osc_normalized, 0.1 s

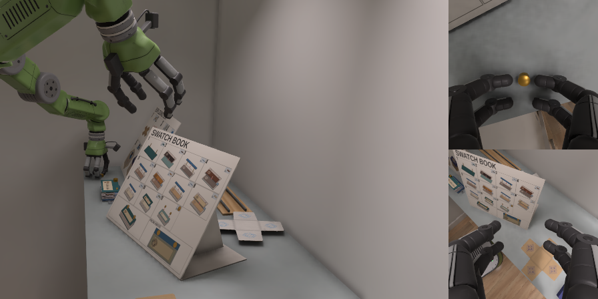R 553 -198 400, 33 52 -79, 84 -54 0, 63, tips 18 -40 147, 18 40 147, -18 40 147, -18 -40 147. L 287 638 -2, 0 0 -100, -17 -99 0, 27, tips 19 21 131, 18 -21 131, -18 -22 130, -18 21 131. Base. Camera 604 -985 496, 10 97 -22, 99 -9 6

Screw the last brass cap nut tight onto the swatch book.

[0.000, 0.000, 0.000, 0.000, 0.000, 0.000, -0.02, 0.000, 0.000, 0.000, 0.000, 0.000, 0.000, 0.000, 0.000, 0.000, 0.000, 0.000, 0.000, -0.002, -0.002, -0.003, 0.000, 0.000, 0.000, 0.57, 0.000, 0.000, 0.000, 0.000, 0.000, 0.000, 0.000, 0.000, 0.000, 0.000, 0.000, 0.000, 0.000, 0.000, 0.000]
